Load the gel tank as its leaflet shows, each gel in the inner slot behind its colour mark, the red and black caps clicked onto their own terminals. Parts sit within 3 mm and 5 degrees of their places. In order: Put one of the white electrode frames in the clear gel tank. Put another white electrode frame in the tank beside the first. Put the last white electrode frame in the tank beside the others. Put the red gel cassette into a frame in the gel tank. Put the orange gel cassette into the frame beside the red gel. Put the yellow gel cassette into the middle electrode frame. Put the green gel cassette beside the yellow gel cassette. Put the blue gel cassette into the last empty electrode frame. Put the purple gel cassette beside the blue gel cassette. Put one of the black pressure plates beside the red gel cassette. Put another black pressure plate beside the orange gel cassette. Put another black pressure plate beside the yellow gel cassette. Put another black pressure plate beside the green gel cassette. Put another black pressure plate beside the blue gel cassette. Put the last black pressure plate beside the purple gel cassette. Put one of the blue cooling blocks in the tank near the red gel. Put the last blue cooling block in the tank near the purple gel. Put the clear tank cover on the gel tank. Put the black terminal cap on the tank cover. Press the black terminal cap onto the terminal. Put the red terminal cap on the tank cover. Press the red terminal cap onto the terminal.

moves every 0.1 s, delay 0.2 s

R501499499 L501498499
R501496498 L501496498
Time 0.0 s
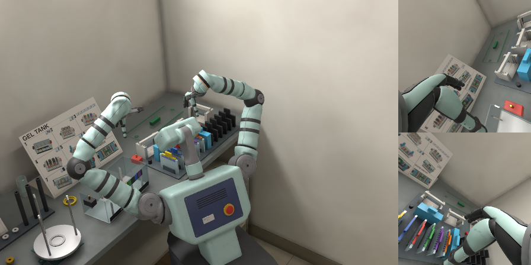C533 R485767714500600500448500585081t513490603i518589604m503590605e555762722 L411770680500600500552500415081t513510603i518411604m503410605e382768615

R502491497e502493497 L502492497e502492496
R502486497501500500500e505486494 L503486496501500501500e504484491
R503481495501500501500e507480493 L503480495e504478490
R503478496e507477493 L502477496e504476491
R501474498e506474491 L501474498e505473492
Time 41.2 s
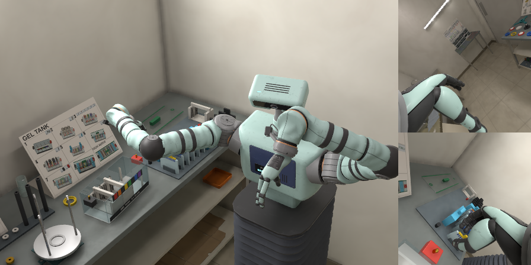C533 R429786691505600500554497584024t513521605i518558606m503558606e454743608 L543714504500600500560500580081t513510603i518411604m503410605e625702519

R529494545502500502500
R530495545502500502500
R530495545502501502500
R530495545501501502500
R530495545501500502500e496492540
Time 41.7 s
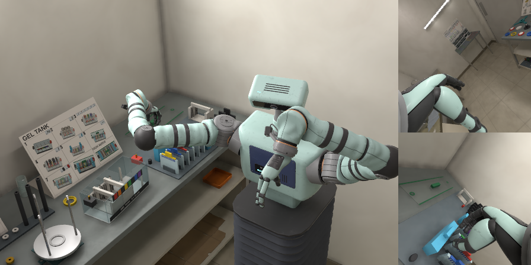C533 R443784717502600502555497583024t513521605i518558606m503558606e447741624 L543714504500600500560500580081t513510603i518411604m503410605e625702519

R530494545502500502500e499491541
R529494545502501502500
R529495545502501502500
R529495545502500503500
R529494544
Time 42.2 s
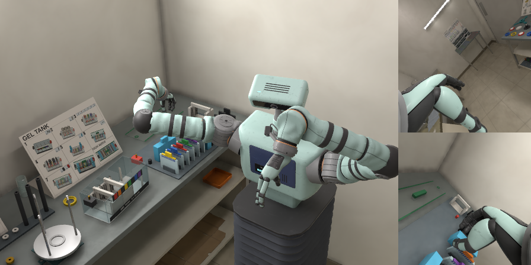C533 R458781742498600503557498582024t513521605i518558606m503558606e444737648 L543713504500600500560500580081t513510603i518411604m503410605e625702519

R529494544502500502500
R529495545502501503500
R529495545
R530495545502500502500
R529495545502500503500
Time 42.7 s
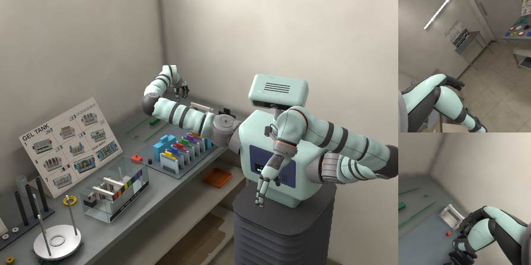C533 R473779768494600505558499582024t513521605i518558606m503558606e451734674 L543714504500600500560500580081t513510603i518411604m503410605e625702519

R529495545502500503500
R528501544502501503500
R526511542502501503500
R521524533
R512539520
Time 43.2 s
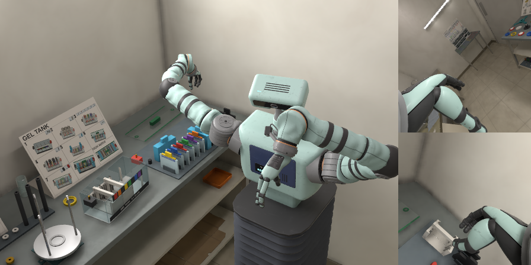C533 R488778794491599507559500581024t513521605i518558606m503558606e468731698 L543714504500600500560500580081t513510603i518411604m503410605e625702519

R504542509
R500538502
R499530500
R500521499
R500511499
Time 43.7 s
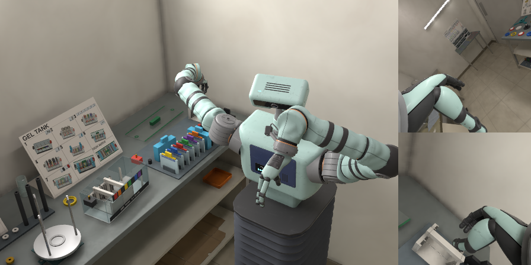C533 R494796804489599508559500581024t513521605i518558606m503558606e480737709 L543713505500600500560500580081t513510603i518411604m503410605e625702519

R501503500
hold
hold
hold
hold
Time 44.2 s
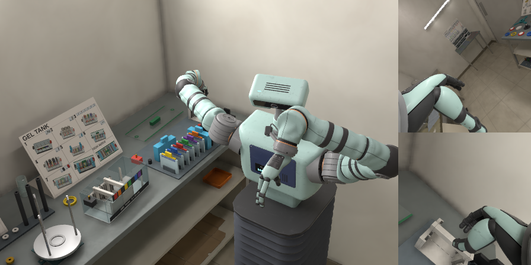C533 R494804804489599508559500581024t513521605i518558606m503558606e481740710 L543713504500600500560500580081t513510603i518411604m503410605e625702519

hold
R501498499
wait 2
R501499499
R501507499
R501516500
R502518500
R502516500t500504500i500496500m500496500
R502510499t500506500i500493500m500494500
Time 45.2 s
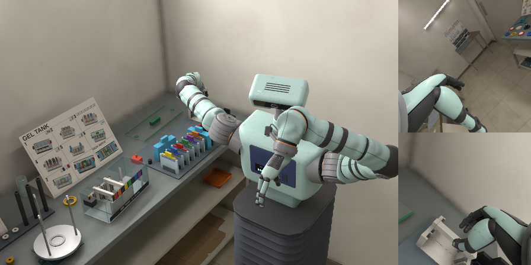C533 R494808804489599508559500581024t513521605i518558606m503558606e482742711 L543714504500600500560500580081t513510603i518411604m503410605e625702519

R501503499t500506500m500494500
R501500499t500506499i500493499m500494499
Rt500505499i500493499m500494499
Rt500501500i500494500m500494500
Rt500502499i499498499m500499499
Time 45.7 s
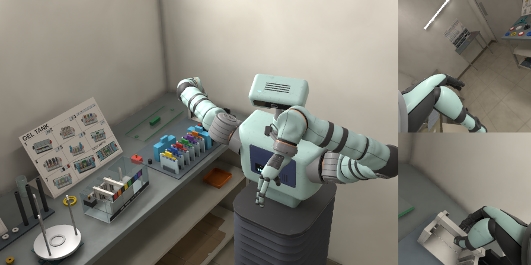C533 R494814804489599508559500581012t513527605i518551606m503551606e483744712 L543713504500600500560500580081t513510603i518411604m503410605e625702519

Rt501508498i499496498m500499499
Rt501514495i499494497m500498498
Rt501515495i499493497
R501498500i499492497m501496498
R501496500
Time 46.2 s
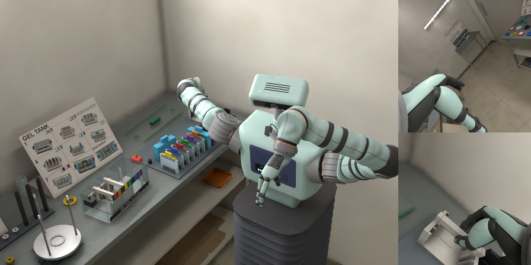C533 R494814804489599508559500581008t513528604i518548605m503549605e483744712 L543714504500600500560500580081t513510603i518411604m503410605e625702519

R501485500i500491497
R501472499
R499459495
R495452489
R487456477500499501500
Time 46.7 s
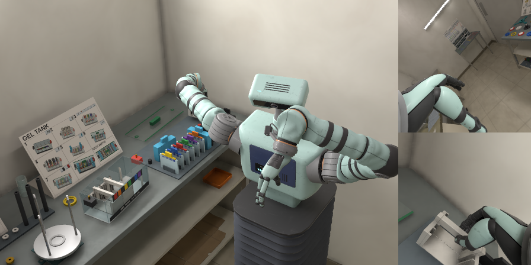C533 R494808804489599508559500581007t512529604i518548605m504549605e481741711 L543713505500600500560500580081t513510603i518411604m503410605e625702519

R480465467
R475478459499499500500
R472489455
R472493454499499500500e464501456
R473494454e468502454
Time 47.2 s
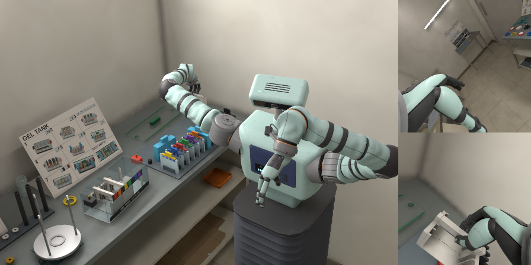C533 R484788787488599508557500582007t512529604i518548605m504549605e465732695 L543714504500600500560500580081t513510603i518411604m503410605e625702519

R473495454499499499500
R472494454499499500500
R472495454499499500500
R472495454499499500500
R473495454
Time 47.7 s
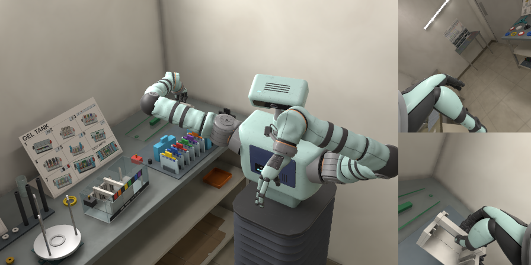C533 R469786761488599508556500583007t512529604i518548605m504549605e449732669 L543714504500600500560500580081t513510603i518411604m503410605e625702519

R472494454499499500500
R472494455
R472494455499499500500
R473494454e504502452
R473494454e508502454
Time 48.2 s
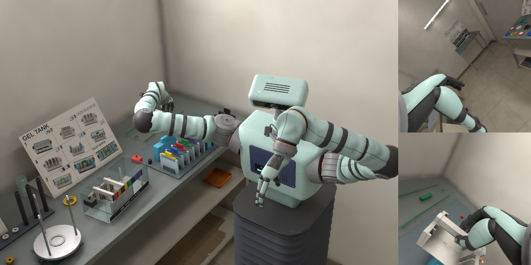C533 R455784737488599508554500584007t512529604i518548605m504549605e445734641 L543714504500600500560500580081t513510603i518411604m503410605e625702519

R472494455500499500500t503513496e511502456
R471494454
R472494454499499501500
R472494455499499501500
R472493455499499500500
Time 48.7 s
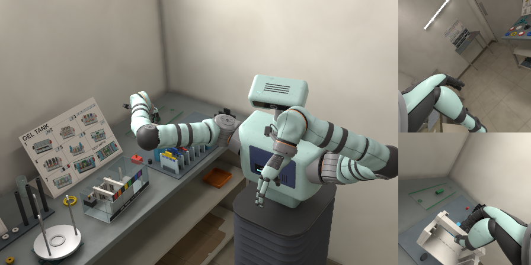C533 R439782708488599508553499585007t513529604i518548605m504549605e451737615 L543714504500600500560500580081t513510603i518411604m503410605e625702519

R472494455499499500500
R471494454499499500500e516497477
R472493455499499500500e516494480
R473493457499499501500e513495485
R475495460500499501500e510496489
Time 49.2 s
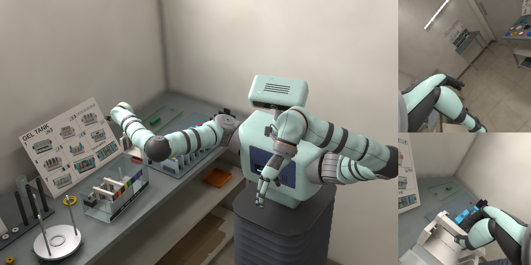C533 R424780682488599507551500586007t513529604i518548605m504549605e460739600 L543714504500600500560500580081t513510603i518411604m503410605e625702519

R480500469e507499492
R487505479499499501500e503505495
R494509489e501506497
R499509498e500504499
R501504501
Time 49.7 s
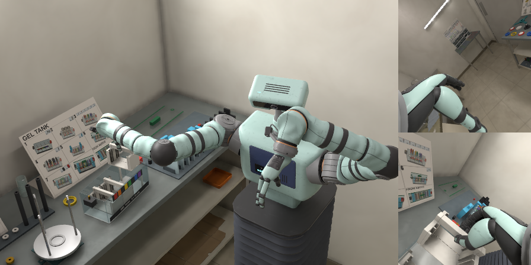C533 R413781664488599507549500587007t513529604i518548605m504549605e465739594 L543714504500600500560500580081t513510603i518411604m503410605e625702519

hold
R502498501500500500500
hold
hold
hold
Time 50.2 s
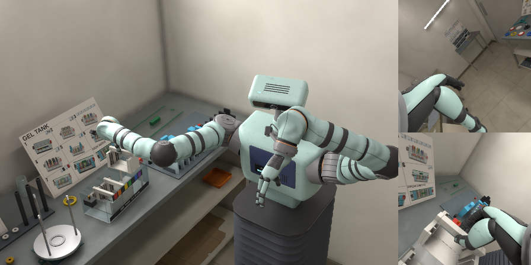C533 R413784664488599507549500587007t513529604i518548605m504549605e465740593 L543713504500600500560500580081t513510603i518411604m503410605e625702519

hold
hold
R501498501
hold
hold
R502499500501500500500
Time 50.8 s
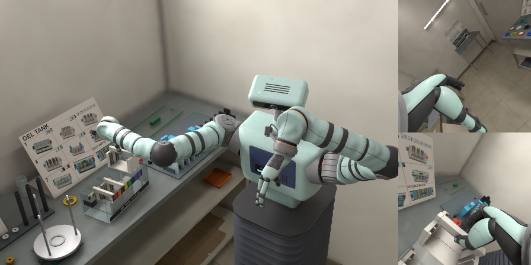C533 R413784664488599507549500587007t513529604i518548605m504549605e465740594 L543714504500600500560500580081t513510603i518411604m503410605e625702519

R502501500503501500500
R502503500
R501504500
R501505500t501513496
R501504500
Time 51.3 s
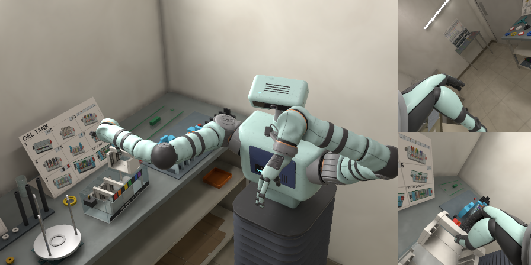C533 R413785664488599510550498586007t513529604i518548605m504549605e465742593 L543714504500600500560500580081t513510603i518411604m503410605e625702519

R502501501
R502499501
hold
hold
R501506500
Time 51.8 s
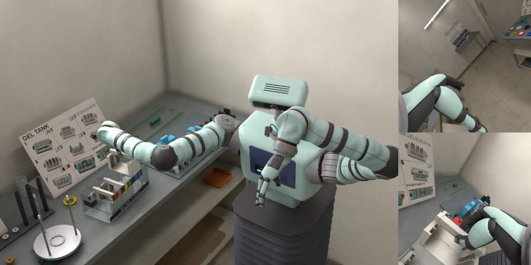C533 R413788664488599510550498587007t513529604i518548605m504549605e465743593 L543714504500600500560500580081t513510603i518411604m503410605e625702519

R501515500501501500500
R502520501
R501523501
R501524500e499512500
R502525500e500512500
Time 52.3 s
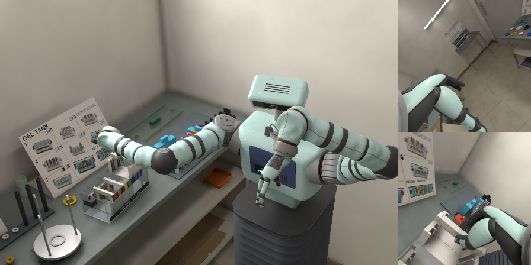C533 R413794664488599511551497586007t513529604i518548605m504549605e465748592 L543714504500600500560500580081t513510603i518411604m503410605e625702519

R502525501e500515501
R501524501e500515501
R501520500e499512501
R501514500t501510497i500493497m500497499
R501507500t500503499i500498499m500499500
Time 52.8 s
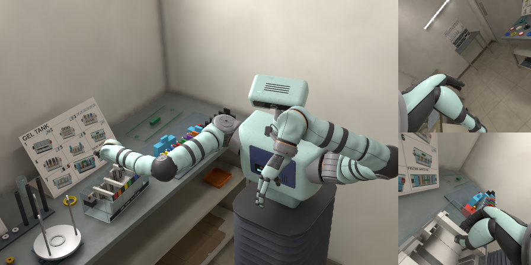C533 R413809664488599511551497586007t513529604i518548605m504549605e465756593 L543714504500600500560500580081t513510603i518411604m503410605e625702519

Rt500499500i500501500m500501500
R502499501t500499500i499501500m500501500
Rt500498500i500502500m500502500
Rt500498500i500503500m500503500
Rt500495500i500507500m500506500
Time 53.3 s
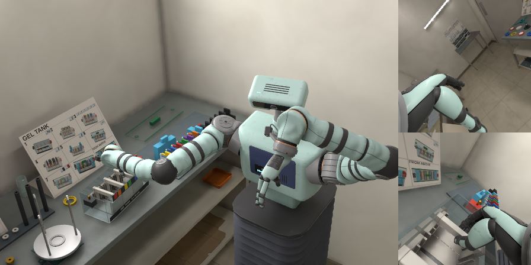C533 R413814664488599511551497586010t513527605i518550606m504550606e464759593 L543714504500600500560500580081t513510603i518411604m503410605e625702519

hold
Rt500497500
hold
hold
R501495501
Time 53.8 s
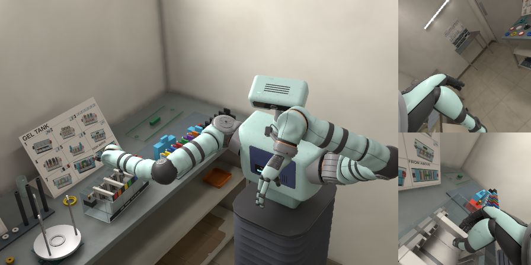C533 R413814664488599511551497586022t513522605i518557605m504556605e464759593 L543714504500600500560500580081t513510603i518411604m503410605e625702519

R501484501
R501473500
R501468500
R501469501
R501475501
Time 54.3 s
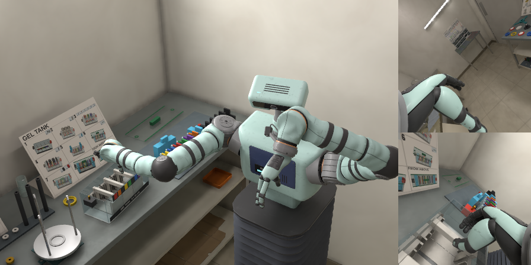C533 R413806664488599510551497586022t513522605i518557605m504557605e465755593 L543714504500600500560500580081t513510603i518411604m503410605e625702519

R501482501
R501490500
Re501496500
hold
R501499501
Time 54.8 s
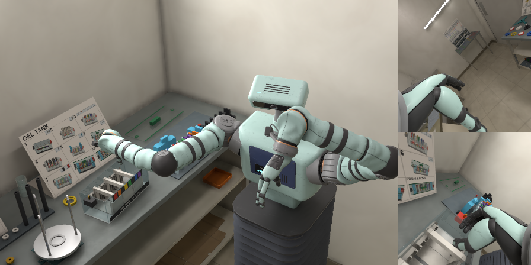C533 R414796664488599511551497586022t513522605i518557605m504557605e465749592 L543714504500600500560500580081t513510603i518411604m503410605e625702519

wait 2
Rt500499500i500502500m499499499
Rt500492502i499510502m500491493
Rt500480501i497522501m501482479
Rt500472499i496526499m501482467
Rt500475497i496522496m502490470
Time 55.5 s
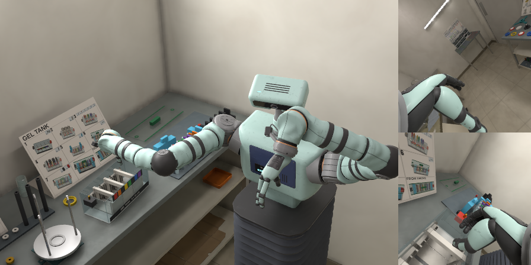C533 R413797664488599511551497586024t513520605i518560606m504554604e465749592 L543714504500600500560500580081t513510603i518411604m503410605e625702519

Ri497512497m501497480
Rm500499491
Rm500499495
Rm500500496
B498504500
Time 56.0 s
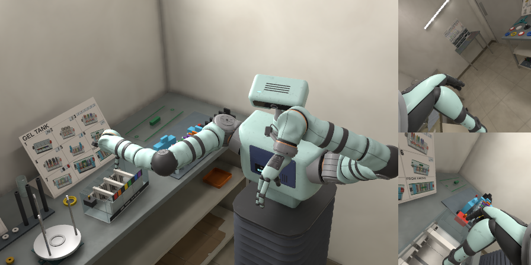C533 R413796664488599511551497586060t513490603i513589604m505536566e465749592 L543714504500600500560500580081t513510603i518411604m503410605e625702519

B492514499
B485527497
B479538496
B475545496
B474548496
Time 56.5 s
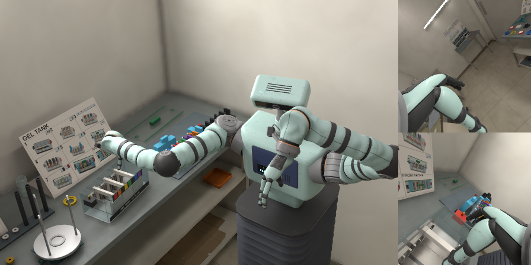C533 R419798664489599511551497586061t513489603i513589604m505536562e472748592 L547714504501600500561500579081t513510603i518411604m503410605e633702518

B474546495
B477540496
B483531497
B490519498
B496507499
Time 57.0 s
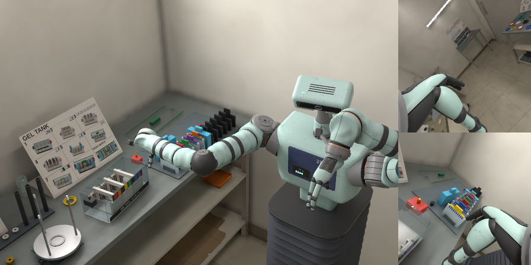C533 R451795662487599511553497585061t513489603i513589604m505536562e500749590 L578714499499600500562500578081t513510603i518411604m503410605e658702513

hold
hold
hold
hold
R505496500500500501500
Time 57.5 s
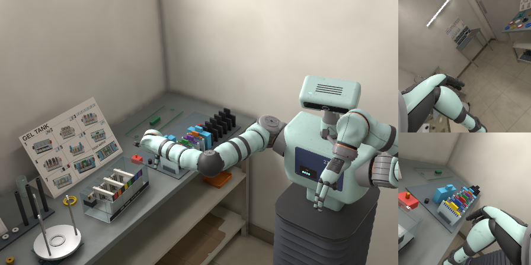C533 R454797662488599511553497585061t513489603i513589604m505536562e505749589 L580714499500600500562500578081t513510603i518411604m503410605e663702511

hold
hold
R499500501
hold
R502498503500498500500t500504501i500497501
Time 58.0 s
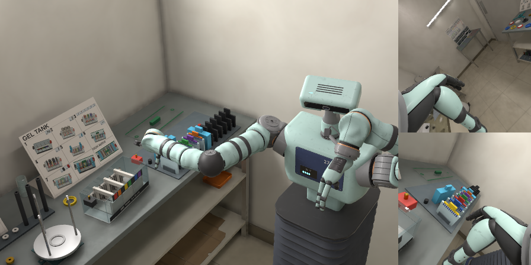C533 R455796662487599511553497585061t513489603i513589604m505536562e505749589 L582714499500600500562500578081t513510603i518411604m503410605e663702512

R505494509501493499500t500509501i500491501
R507491514502488499500t500513501i500489501
R508490518502484499500t500513500i500488500
R508490520502482498500t500512500i500488500
R507490520502482498500t500502500i500497500
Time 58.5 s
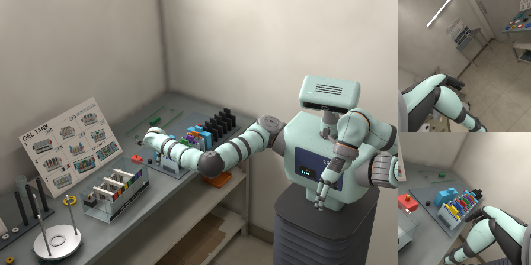C533 R456795665487599511544496590048t513498605i513580605m505536562e506749588 L581714499500600500562500578081t513510603i518411604m503410605e663702512

R507490520503482498500t500507500i500492500m500500499
R508489521503482498500t500504500i500497500m500500501e499491502
R508489521502482498500t500503500m500501500e498486503
R508490520502482498500t500499500i500499500m500500501e497483505
R508490520503483498500t500501500i500498500
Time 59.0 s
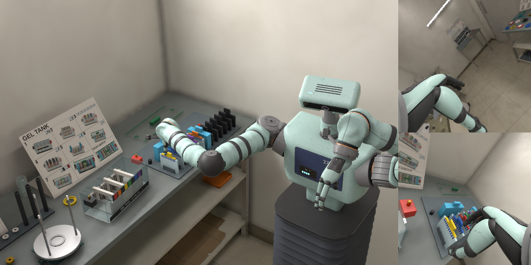C533 R459790675487599511514491599032t513508605i513569605m505536562e506747588 L581714499500600500562500578081t513510603i518411604m503410605e663701512

R508490520503482498500t500506500i500493500m500500499
R508490520502482498500t500502500i500499500m500500499
R508490520502482498500i500501500m500501500
R508490520503482498500i500503500m500500501
R508490520503482498500
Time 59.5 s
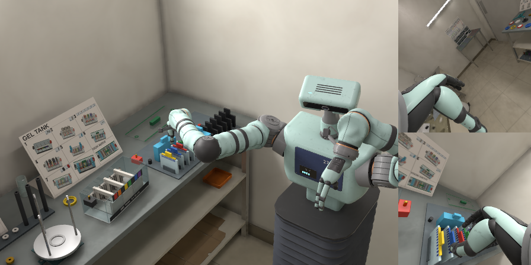C533 R462785687487599511479487597026t513512605i513564605m505537562e502736594 L581714499500600500562500578081t513510603i518411604m503410605e663702512

R507490520503482498500
R507491518502481498500
R507493517502481498500
R506496515502482498500
R506498513502483499500
